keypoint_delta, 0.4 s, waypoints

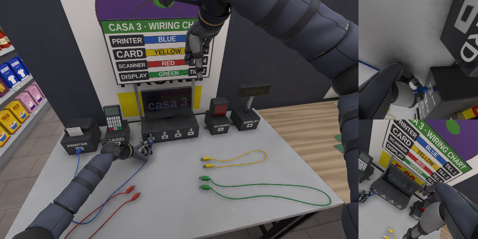R 42 174 445, 0 100 0, -21 0 98, 96, tips 15 -12 123, 21 106 124, 4 106 125, -13 107 122, -28 104 102. L -145 590 524, 61 6 79, -7 -99 13, 0, tips 14 -37 124, 16 -58 126, 6 -45 64, -10 -43 56, -22 -42 51. Base. Head -12 40. Camera 632, 0 64 77, 100 0 0

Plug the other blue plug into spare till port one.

R500500500 L500499503500496501500505500t502488496i502513495m500500500r500500500l500500500
